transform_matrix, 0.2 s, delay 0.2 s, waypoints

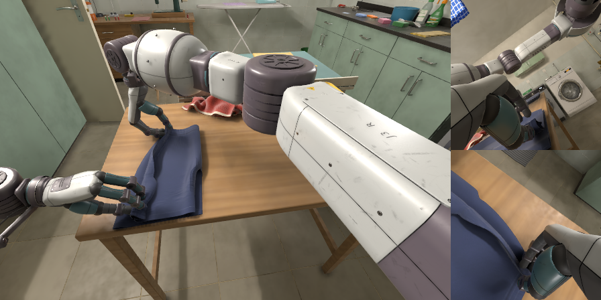R 867 97 42, -1 -64 -77, 1 77 -64, 16, tips 21 39 153, 31 75 155, 6 78 154. L 565 156 42, 0 -71 -71, 1 71 -71, 18, tips 21 -39 153, 30 -78 155, 5 -78 155. Base. Head -10 42. Camera 258 -15 464, 73 -13 -67, -17 -99 0
right matrix: -1.000 0.006 -0.005 0.867 0.008 0.766 -0.643 0.097 0.000 -0.643 -0.766 0.042; gripper: 0.016; thumb: 0.021 0.039 0.153; index: 0.031 0.075 0.155; middle: 0.006 0.078 0.154
left matrix: -1.000 0.010 0.003 0.565 0.005 0.707 -0.707 0.156 -0.009 -0.707 -0.707 0.042; gripper: 0.018; thumb: 0.021 -0.039 0.153; index: 0.030 -0.078 0.155; middle: 0.005 -0.078 0.155
base: 0.000 0.000 0.000
head: -0.173 0.731

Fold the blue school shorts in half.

right matrix: -1.000 0.010 0.001 0.867 0.007 0.765 -0.645 0.102 -0.007 -0.645 -0.765 0.047; gripper: 0.031; thumb: 0.022 0.032 0.153; index: 0.030 0.084 0.155; middle: 0.006 0.084 0.154
left matrix: -1.000 0.009 0.004 0.566 0.004 0.708 -0.707 0.160 -0.009 -0.707 -0.708 0.048; gripper: 0.032; thumb: 0.022 -0.031 0.153; index: 0.030 -0.084 0.155; middle: 0.006 -0.084 0.154
head: -0.174 0.731
